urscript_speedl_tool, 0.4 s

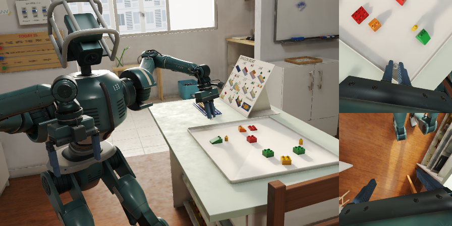R -275 376 776, 0 100 0, 72 0 70, 110. L 163 477 1399, 16 97 -20, -78 0 -63, 15. Base. Camera 558, -2 31 95, 100 7 0

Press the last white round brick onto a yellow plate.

speedl(in_tool([0.000, 0.000, 0.000, 0.00, 0.00, 0.00]), a=5) # right
rq_move(0) # right
speedl(in_tool([-0.216, -0.170, -0.065, 0.01, 0.00, -0.05]), a=5) # left
rq_move(255) # left
set_base([0.000, 0.000, 0.000])
